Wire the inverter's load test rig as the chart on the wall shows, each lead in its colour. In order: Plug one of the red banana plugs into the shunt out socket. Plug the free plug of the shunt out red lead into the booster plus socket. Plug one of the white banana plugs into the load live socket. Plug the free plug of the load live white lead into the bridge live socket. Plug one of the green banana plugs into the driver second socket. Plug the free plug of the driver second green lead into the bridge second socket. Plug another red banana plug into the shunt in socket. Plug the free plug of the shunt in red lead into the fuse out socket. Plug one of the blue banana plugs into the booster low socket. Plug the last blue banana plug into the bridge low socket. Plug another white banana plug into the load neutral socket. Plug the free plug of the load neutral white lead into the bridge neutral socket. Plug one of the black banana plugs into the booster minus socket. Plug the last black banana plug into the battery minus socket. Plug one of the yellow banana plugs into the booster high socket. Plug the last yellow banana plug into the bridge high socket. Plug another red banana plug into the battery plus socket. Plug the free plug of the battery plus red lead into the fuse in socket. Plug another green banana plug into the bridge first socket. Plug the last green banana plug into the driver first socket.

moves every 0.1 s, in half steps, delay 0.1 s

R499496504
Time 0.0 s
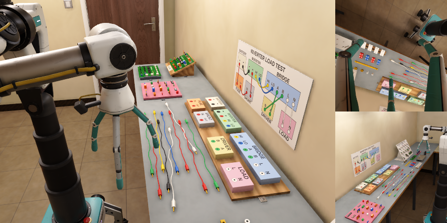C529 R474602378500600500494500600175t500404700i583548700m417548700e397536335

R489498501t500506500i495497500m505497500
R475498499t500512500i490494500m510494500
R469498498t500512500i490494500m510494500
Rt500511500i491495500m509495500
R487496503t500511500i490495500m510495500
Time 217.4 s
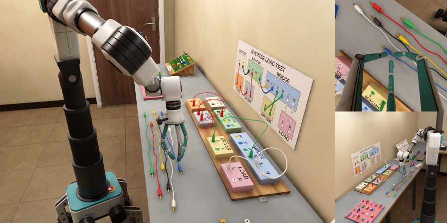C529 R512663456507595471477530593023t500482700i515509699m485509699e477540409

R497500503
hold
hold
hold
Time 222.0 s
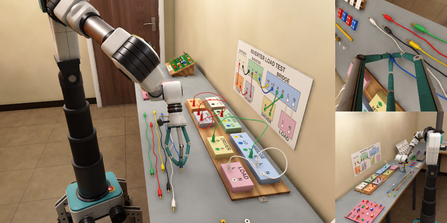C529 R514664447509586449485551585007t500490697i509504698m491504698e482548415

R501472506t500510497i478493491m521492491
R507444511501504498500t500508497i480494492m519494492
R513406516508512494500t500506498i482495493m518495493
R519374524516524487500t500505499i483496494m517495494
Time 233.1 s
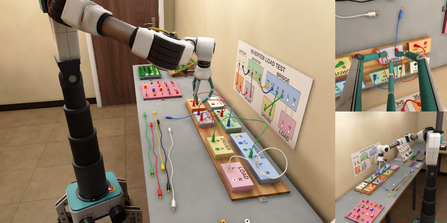C529 R539639537494598521548484586026t500480700i516510699m483510700e501549442

R390552560503426513500
R388562563503428513500
R394570558503432513500e509538567
R405574551503440513500
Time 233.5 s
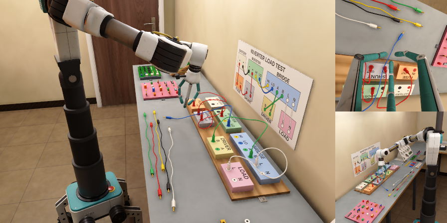C529 R524646545482597517516485598026t500480700i516510699m483510700e502554450

R424568541502454510500
R439562533502468507500
R455550523
R466540516
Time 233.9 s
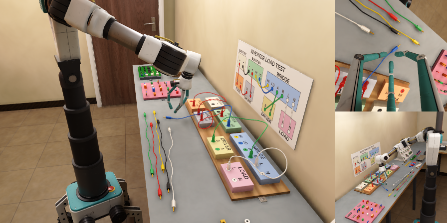C529 R510658552471595512488484598026t500480700i516510699m483510700e503560460

R475530511500496500500
R482520509
R489512507
hold
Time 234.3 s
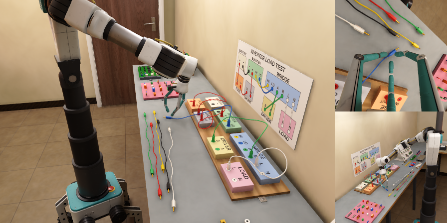C529 R506663554470595511485484598026t500480700i516510699m483510700e502564463

hold
hold
hold
Rt500504499i497498499m503498499
Rt500509497i490494497m510494496
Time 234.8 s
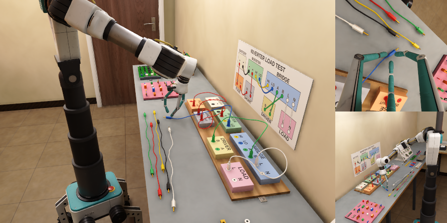C529 R506664554471595511485484598026t500481700i516510699m483510700e502564463

Rt500504499i497498499m504497499
Rt500498501i502501501m498501501
hold
hold
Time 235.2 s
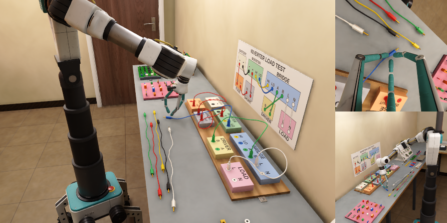C529 R506664554471595511485484598018t500484699i513508699m487508699e502564463

R492506504500496500500
R486516507500490500500
R484526507498488499500
R485530508500488497500
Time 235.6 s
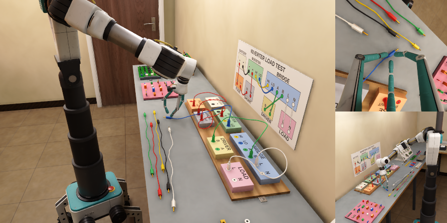C529 R505666554470595510483484597021t500483700i515508699m485509699e502565464

R489526507
R493520505
R497516503500498500500
R496512502
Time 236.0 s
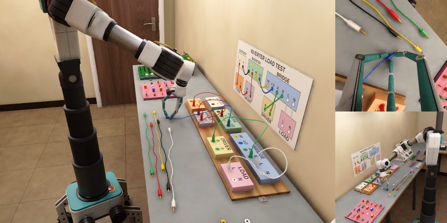C529 R504670555471595509479484596021t500483700i515509699m485509699e501567466

R490508502
R485508503
hold
Ri500501502
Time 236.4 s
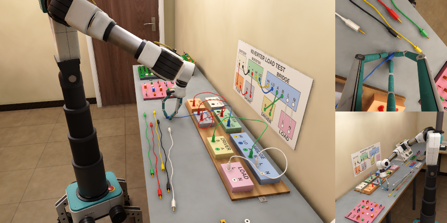C529 R503671555470595509478484596022t500483700i516508698m485509699e501568467

hold
Rt500499500
Ri500501501
hold
Rt500502500m502499500
R493506499503500513500t500504500m504498500
